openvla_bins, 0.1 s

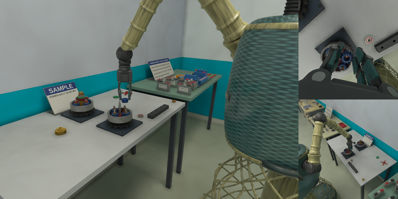R -137 -21 1068, -3 94 33, 99 -1 13, 36. Base. Camera 483, 3 -94 -33

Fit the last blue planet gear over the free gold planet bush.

128 128 128 128 128 128 0 128 128 128
